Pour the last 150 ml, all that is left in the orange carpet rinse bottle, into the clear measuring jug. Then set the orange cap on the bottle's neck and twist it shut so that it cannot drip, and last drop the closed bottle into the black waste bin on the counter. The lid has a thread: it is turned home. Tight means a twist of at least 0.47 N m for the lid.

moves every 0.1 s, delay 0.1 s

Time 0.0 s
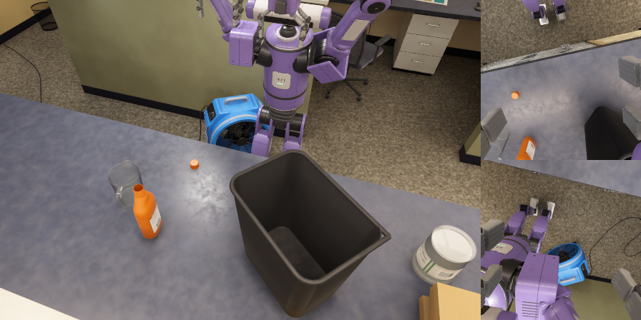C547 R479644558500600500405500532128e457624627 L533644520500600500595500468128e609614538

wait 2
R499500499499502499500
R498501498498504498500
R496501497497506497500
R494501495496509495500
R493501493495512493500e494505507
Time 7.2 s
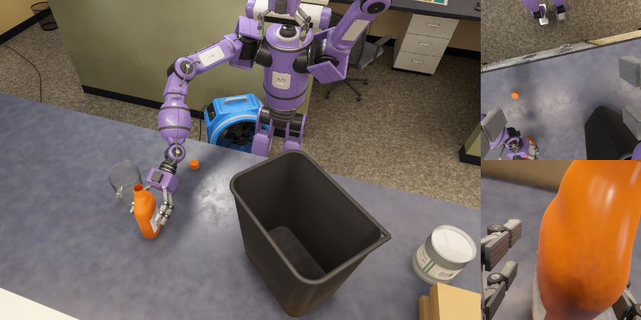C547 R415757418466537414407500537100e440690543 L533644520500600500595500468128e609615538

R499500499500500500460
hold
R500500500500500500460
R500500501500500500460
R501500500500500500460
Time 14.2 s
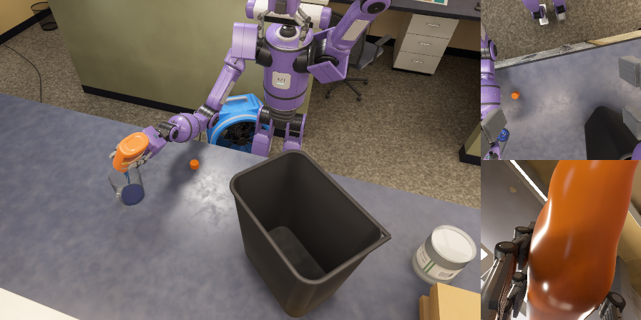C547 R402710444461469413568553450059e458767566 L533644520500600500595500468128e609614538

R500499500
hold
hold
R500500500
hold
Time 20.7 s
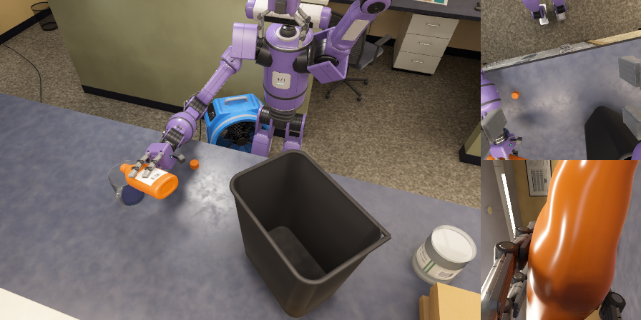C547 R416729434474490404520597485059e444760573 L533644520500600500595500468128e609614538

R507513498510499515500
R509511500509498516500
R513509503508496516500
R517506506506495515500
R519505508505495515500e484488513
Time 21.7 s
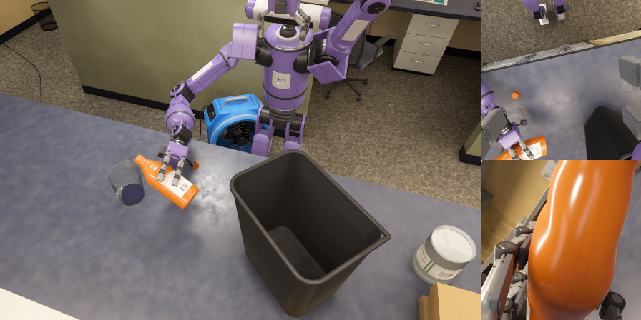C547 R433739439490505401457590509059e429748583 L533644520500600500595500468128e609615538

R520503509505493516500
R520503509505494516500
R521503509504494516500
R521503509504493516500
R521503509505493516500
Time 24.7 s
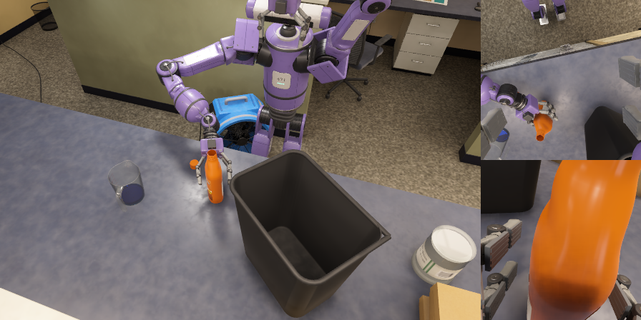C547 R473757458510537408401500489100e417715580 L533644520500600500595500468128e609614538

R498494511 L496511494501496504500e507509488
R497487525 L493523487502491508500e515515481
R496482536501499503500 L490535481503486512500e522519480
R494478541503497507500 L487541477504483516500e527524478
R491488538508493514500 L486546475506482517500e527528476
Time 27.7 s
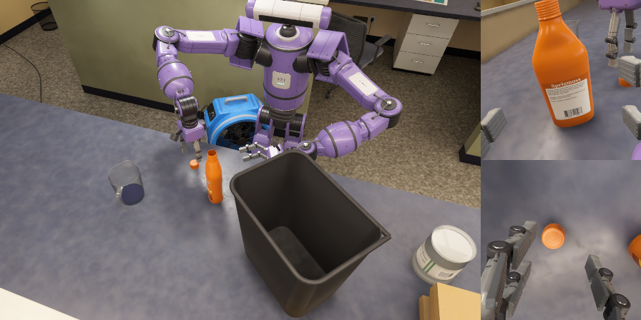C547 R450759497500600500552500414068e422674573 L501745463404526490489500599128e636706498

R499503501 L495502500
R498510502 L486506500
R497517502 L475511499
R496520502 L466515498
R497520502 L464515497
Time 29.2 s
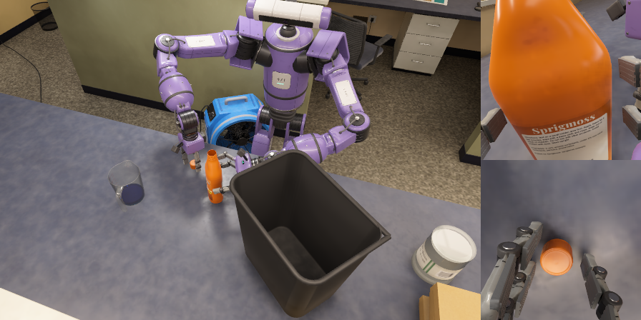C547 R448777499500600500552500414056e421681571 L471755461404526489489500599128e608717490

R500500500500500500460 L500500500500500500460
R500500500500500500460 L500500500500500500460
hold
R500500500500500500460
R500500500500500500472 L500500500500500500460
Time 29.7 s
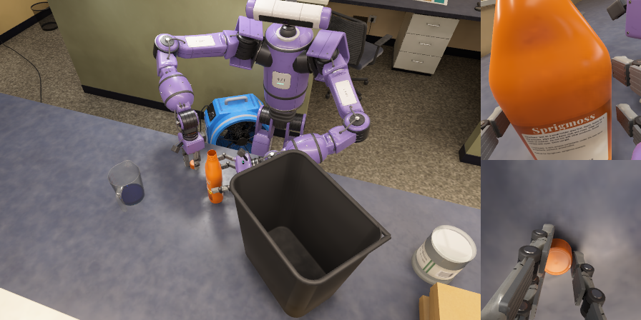C547 R448777499500600500552500414028e421681571 L471755461404526489489500599110e608717490

L500500500500500500460
L500500500500500500490
L500500500500500500490
L500500500500500500490
hold
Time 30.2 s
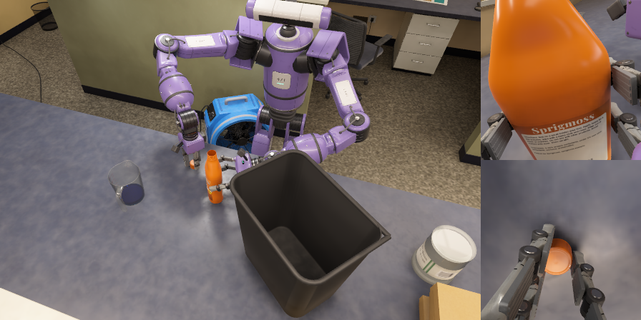C547 R448777499500600500552500414028e421681571 L471755461404526489489500599097e608717490

hold
hold
hold
R500490500
R500479500
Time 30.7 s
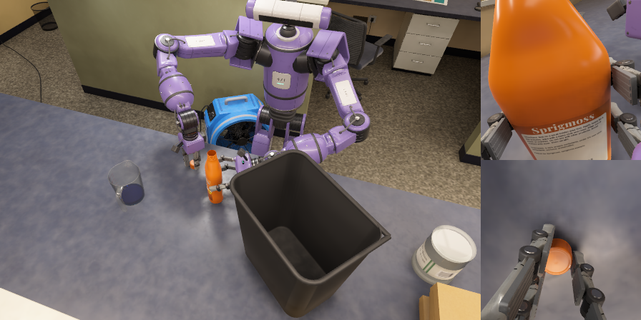C547 R448777499500600500552500414028e421681571 L471755461404526489489500599097e608717490

R502467497500497500500
R504459494501494500500
R507453490501491500500e506481498
R509452488500488500500e508480495
R509452487500487500500e509483493
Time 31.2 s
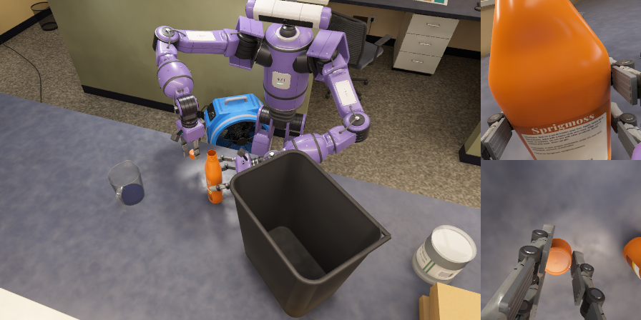C547 R450758496500600500559500419028e422674573 L471755461404526489489500599097e608717490

R509452486500487500500e509485492
R509452486500487500500e511484490
R509453487501487501500
R510451485500487501500
R510453485500487500500
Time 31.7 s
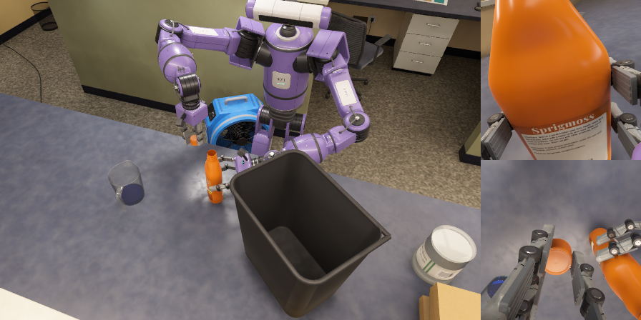C547 R455728488500600500579500439028e427664569 L471755461404526489489500599097e608717490

R511455483500486500500e517485484
R514459479500486500500e521486479
R518467474500486500500e525489473
R521474469500486501500e530492470
R524485465500488501500e533498466
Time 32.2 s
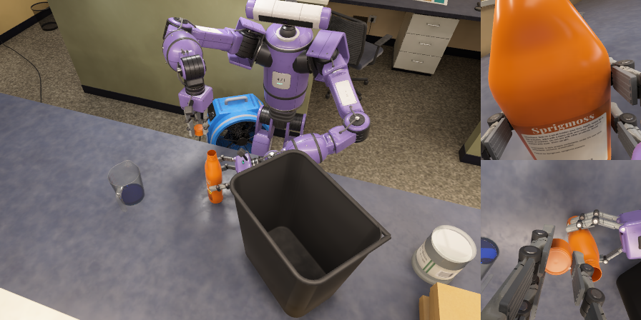C547 R462707478501600500592499460028e438657558 L471755461404526489489500599097e608717490

R525494463499489501500e534502467
R520502470499491501500e528505473
R514500478499494500500e522503482
R507501489
hold
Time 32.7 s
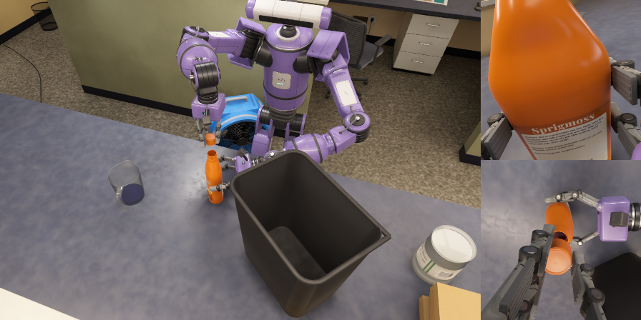C547 R474702461500600501598500479028e455658542 L471755460404526489489500599097e608716490

hold
hold
hold
hold
R499507499
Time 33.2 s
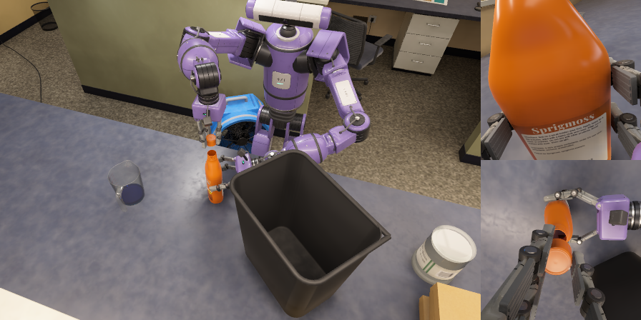C547 R474703461500600500598500478028e456658541 L471755461404526489489500599097e608717490

R498515499
R499518499
R500517500
R500515500
R500511500
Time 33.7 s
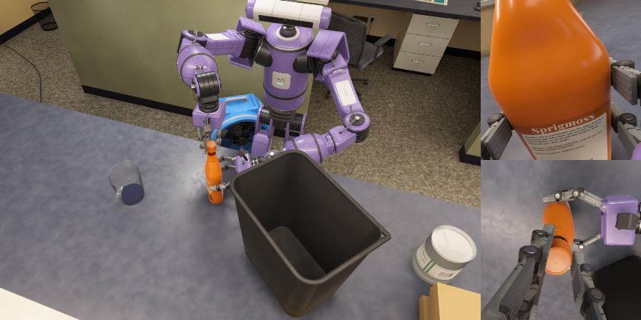C547 R474711460500600500598500478028e453661541 L471755461404526489489500599097e608716490

R500508500
R500507500
R500506500
R500504500
R500504500
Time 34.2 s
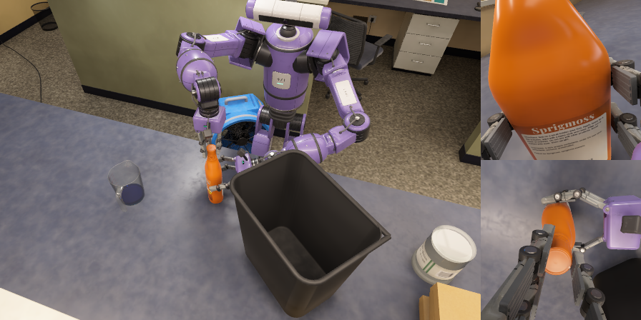C547 R474715460500600500598500478028e452663541 L471755461404526489489500599097e608717490

R500504500
hold
hold
hold
R500504500
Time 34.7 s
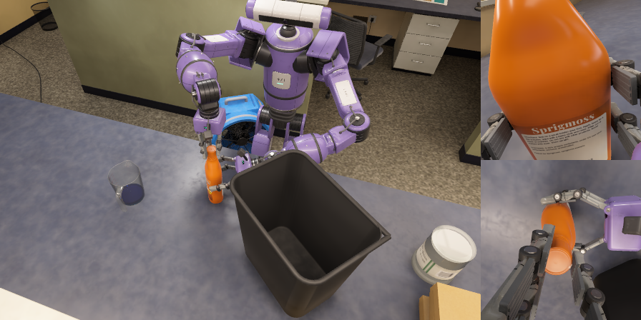C547 R474716460500600500598500478028e451664541 L471755461404526489489500599097e608717490

R500507500e499499501
R500508500
R500505500
R500504500
R500503500500501500500
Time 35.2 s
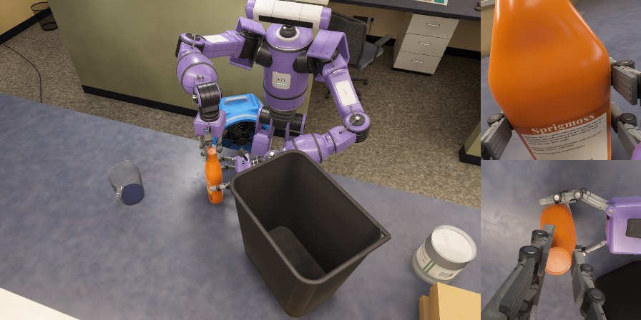C547 R474719460500600500598500478028e451664541 L471755461404526489489500599097e608717490

R500502500500508500500
R499501499500517501500
R499501499500528501500
R499502498500538501500e503495502
R498502499500542501500
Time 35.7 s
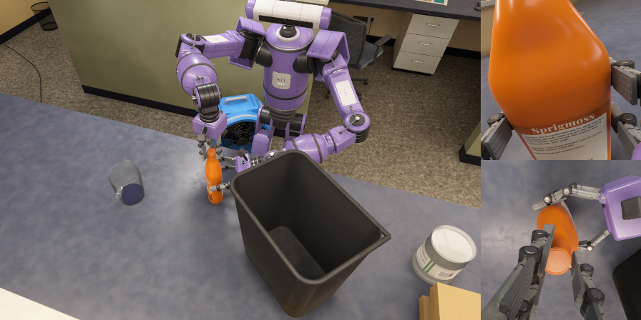C547 R474720460501600500585500447028e451665541 L471755461404525489489500599097e608717490

R498502499500543501500
R498502499500542501500e502495500
R498502499500542501500
R498501500500543501500
R498501500501543501500e504494501
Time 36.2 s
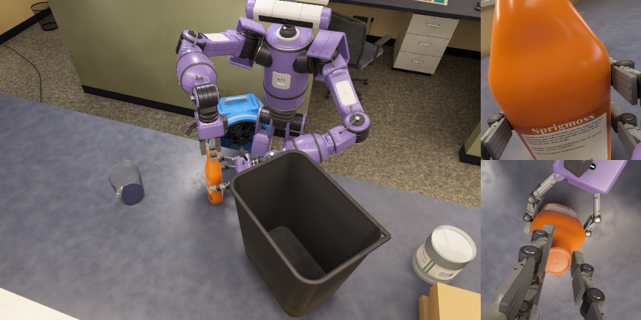C547 R473720459501600500519499402028e452662541 L471755461404525489489500599097e608717490

R498502500501543500500
R498501501501542500500
R498501501501542500500e504494501
R499501501501543500500
R499501502501543500500
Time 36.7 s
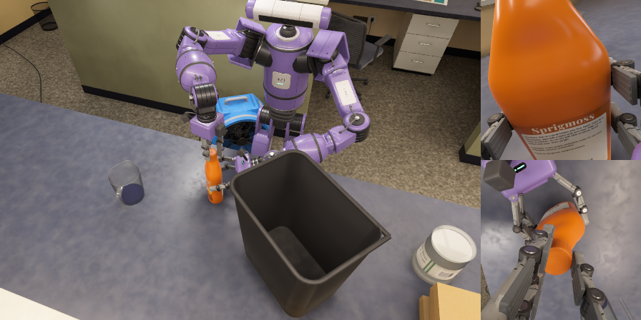C547 R472720460501600499440500420028e453659542 L471755461404526490489500599097e608716490

R499501502501542500500e503494501
R499501502501542500500
R500501502501543500500
R500501502501543499500e504493501
R500501502501542499500
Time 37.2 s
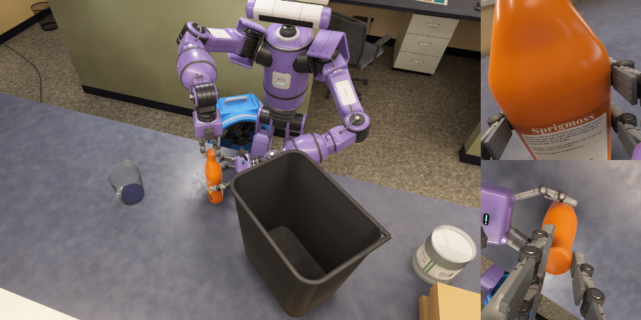C547 R471720461500600499400500490028e454656543 L471755461404526490489500599097e608716490

R501501502501542499500
R501501502501543499500e504494501
R501501501501543499500
R502501501500542499500
R502501501500542499500e505492502
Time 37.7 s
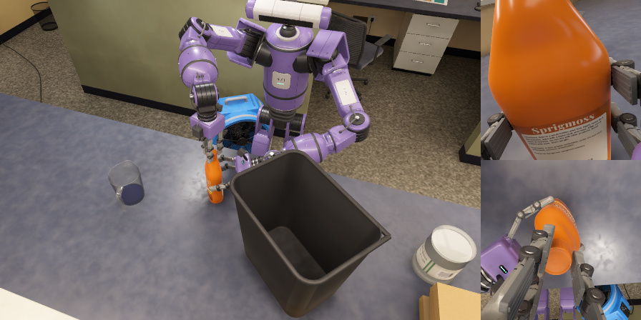C547 R471720461499600500425500567028e457652544 L471755461404526490489500599097e608716490

R502501501500543499500
R502501500500543499500
R502501500500541499500e499500501
R501501500500535499500
R501501500500528499500
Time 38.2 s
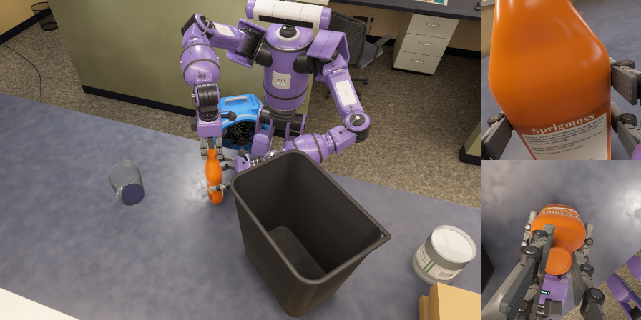C547 R473720462499600501495499600028e459649544 L471755461404526490490500599097e608716490

R501501500499523499500
R501501499499519499500
R500501499500516499500e498503500
R500501499500512500500
R500501499499508500500
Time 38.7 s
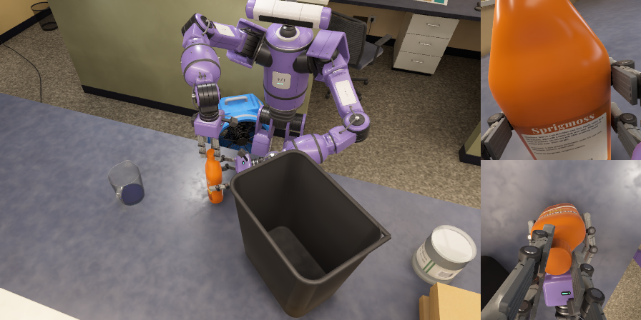C547 R473720462500600501526499596028e460649544 L471755461404526492492500600097e608716490

hold
hold
hold
R499501499499504499532
hold
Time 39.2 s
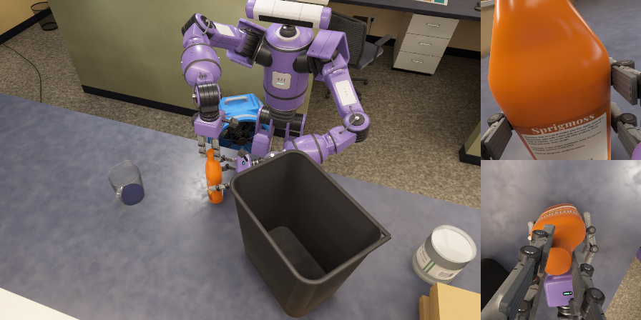C547 R473720462499600501530500595028e460648544 L471755461404526493493500600097e608716490

hold
hold
hold
hold
hold
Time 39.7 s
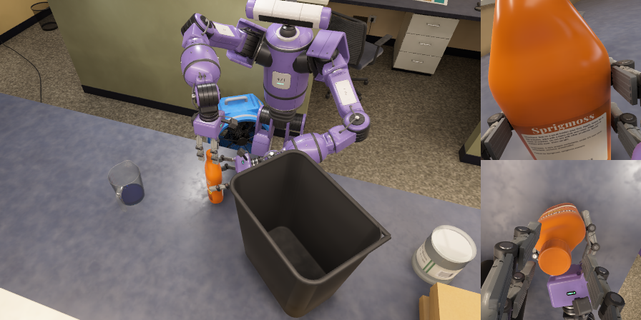C547 R473721462500600500533500594060e459648545 L471755460404526489489500599097e608716490

hold
hold
hold
R500491500
R499480500
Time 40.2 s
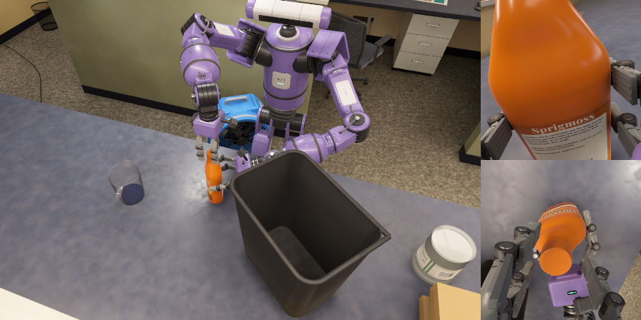C547 R473720462500600500533500594060e459648545 L471755461404526489489500599097e608717490

R494470502
R486467506 L500499500
R471475510 L500490500
R458487514 L500479500
R451495516 L501467497501496499500
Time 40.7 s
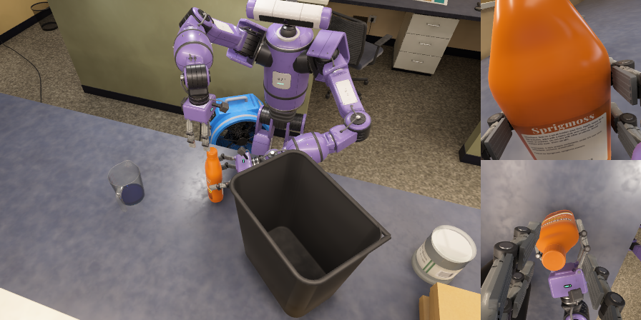C547 R464706465500600500533500594060e457645549 L471752461404525489489500599097e608715490

R450497517e481500517 L504456493501492499500
R452498517 L508451491501488498500
R453497516 L511450489502485498500e504443503
R452498516 L511449487502484498500
R453499516 L510450487501484498500
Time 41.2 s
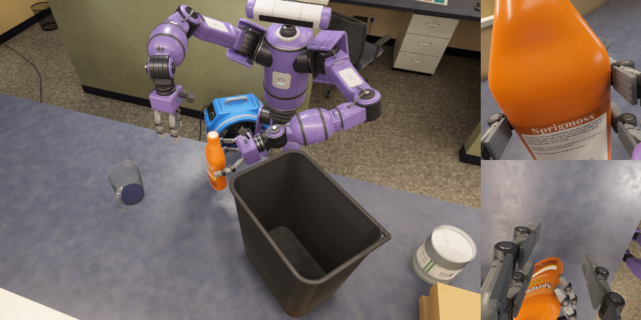C547 R436703474500600500533500594060e446646558 L475727456409528470468498595097e611690489

R461500513 L510450487502484498500
R473499509 L511449487502483498500
R487499504 L512448486502483498500
L512448487502483498500
R501500500 L511448487501483498500
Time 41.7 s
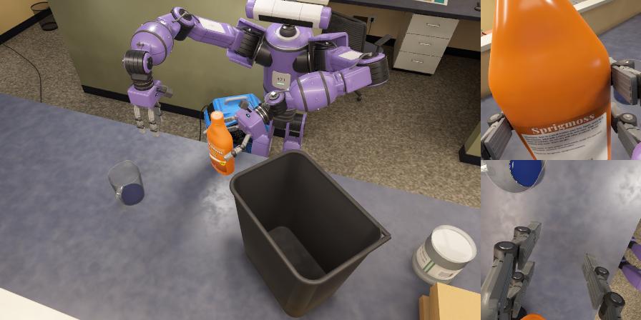C547 R421703480501600500533500594060e440650561 L481699448423532444440496580097e609659497

L510449487501483498500
L510449487502483498500
L512449486502483498500
L515450483501483498500
L518453480501483498500
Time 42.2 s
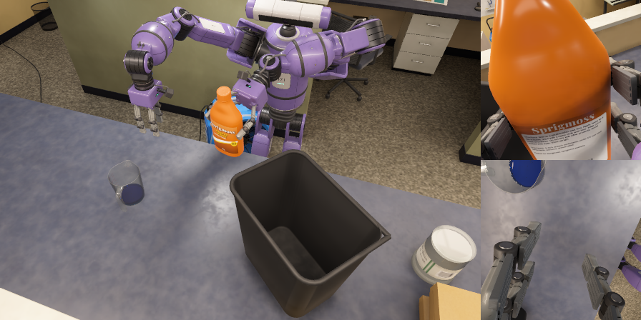C547 R421703480500600500533500594060e440650561 L487673442444536426419496559097e602636510

L521458475502484498500
L525464470501485499500
L530473466501486499500
L534482462501487499500e495500500
L536489460500489499500e497503497
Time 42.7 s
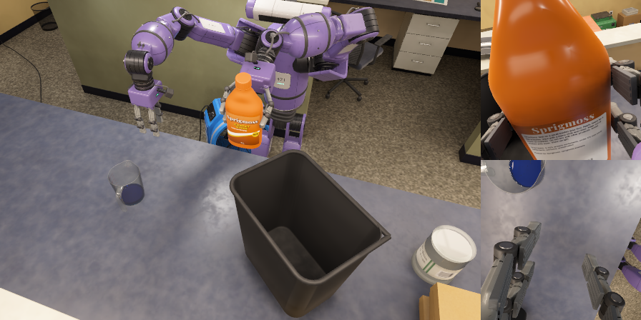C547 R421703480500600500533500594060e440650561 L503651425472541413405497530097e596630515

L536494461500490499500e498507493
L536497460500491499500e499509492
L536499460500492499500e498511490
L536503461500492499500e497513488
L535503461500492500500e495513489
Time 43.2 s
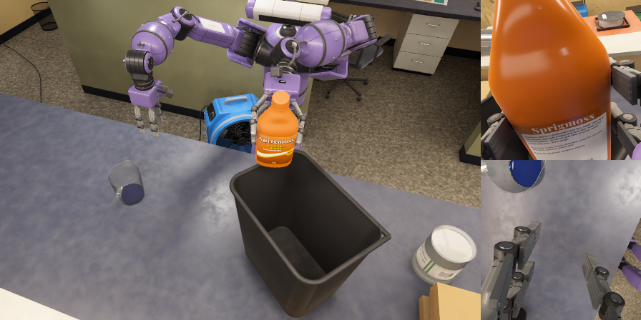C547 R421703480500600500533500594060e440650562 L523649403488543411401499513097e595634511

L532511463502493499500e491516487
L529516466504494499500e489518487
L523527472506495500500
L516537478507496500500
L509542485508497499500
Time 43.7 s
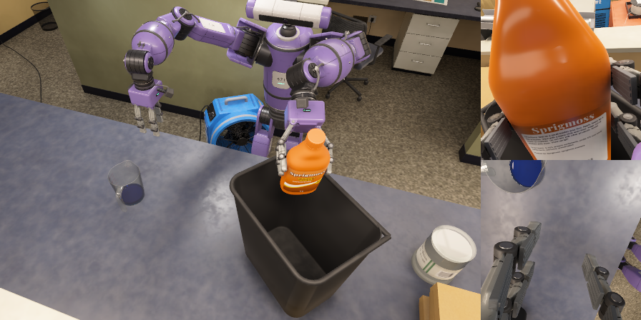C547 R421703480500600500533500594060e440650562 L538657385498549413400499502097e590644504

L503544491509499499500
L501544495509500500500
L500544496508500500500e494517491
L501535497507500500500e493514493
L500525498506500500500e494512495
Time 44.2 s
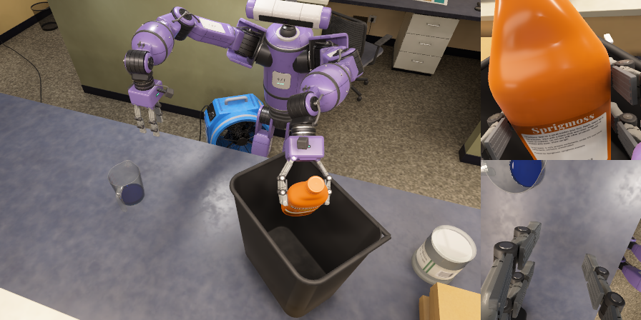C547 R421703480500600500533500594060e440650562 L540681380501563422400500499097e586655498

Re503497499 L499511499e497506498
hold
hold
L501500501
hold
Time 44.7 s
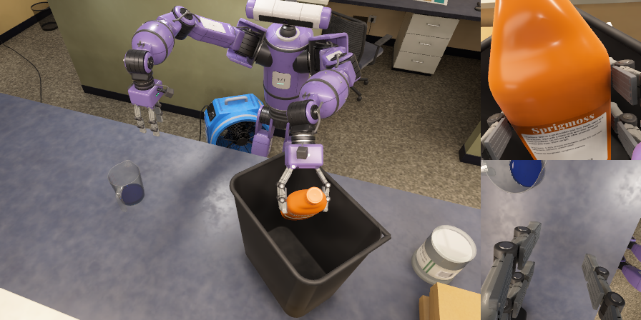C547 R421703480500600500533500594060e441649561 L541688379501567426400500499097e584659496

hold
hold
hold
L499498500
hold
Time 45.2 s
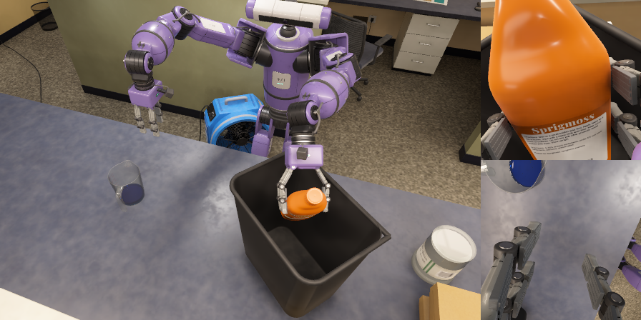C547 R421703480500600500533500594060e441649561 L541688379501567426400500499097e585659496

L500500500
hold
hold
hold
hold
